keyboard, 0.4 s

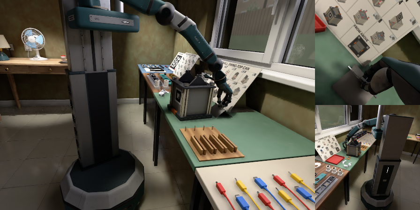R 389 330 897, -13 98 -13, 97 16 19, 3, tips 15 36 124, 23 55 125, 6 54 125. Base. Camera 1095, 2 36 93, 100 -5 0

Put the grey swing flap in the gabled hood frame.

> d1 r22 w1 x3
